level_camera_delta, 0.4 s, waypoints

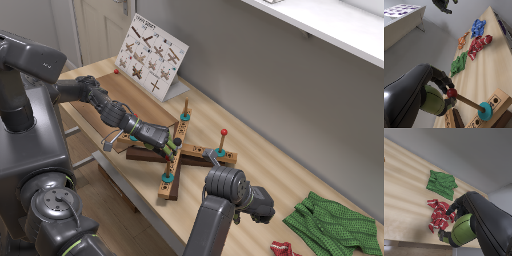R 201 704 457, -1 100 0, 91 1 42, 22, tips 15 21 124, 15 73 125, 7 44 74, -9 40 66, -21 39 59. L -5 816 748, 50 86 9, -80 42 42, 14, tips 16 -32 124, 24 -63 126, 5 -59 125, -10 -43 56, -22 -41 51. Base. Camera 1023, 6 67 74, 100 -9 0

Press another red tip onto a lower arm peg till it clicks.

R500500501500500500499t501500500i500500500m500500500r500500500l500500499 L498490498499499500509t500505500i500494500m500494500r500500500l500500500 B500500500
